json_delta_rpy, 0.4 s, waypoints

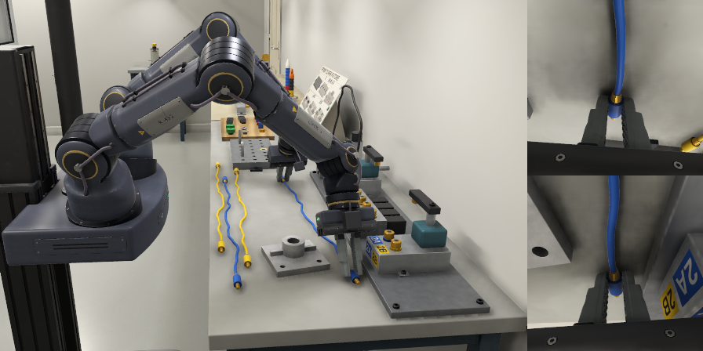R 575 -338 867, 6 -50 -87, 99 12 0, 14. L 508 224 867, -6 50 -86, -99 -12 0, 14. Base. Camera 322 -1176 1364, 9 94 -33, 100 -9 0

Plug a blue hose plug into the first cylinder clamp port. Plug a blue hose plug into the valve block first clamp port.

{"right": {"position": {"x": -56.0, "y": 41.2, "z": 120.6}, "rotation": {"roll": 20.4, "pitch": 0.4, "yaw": -16.5}, "grip": 0.00}, "left": {"position": {"x": -0.5, "y": -14.1, "z": 119.0}, "rotation": {"roll": -20.0, "pitch": -3.7, "yaw": 14.9}, "grip": 0.00}, "base": {"forward": 0.0, "left": 0.2, "turn_left": 0.0}}
